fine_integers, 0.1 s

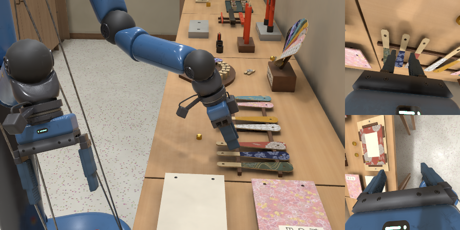R 355 -473 992, 31 -29 -91, -93 -30 -22, 94. L 599 -40 877, 40 7 -91, -18 98 0, 36. Base. Camera 679 -992 1435, -22 86 -46, 97 25 0
35472,-47308,99204,24110,-18274,6634,9400,59918,-3961,87683,-2436,27082,477,3581,0,0,0

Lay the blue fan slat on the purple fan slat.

35464,-47288,99221,24109,-18272,6638,9400,60131,-3947,86851,-2437,27081,476,3581,19,-19,-1
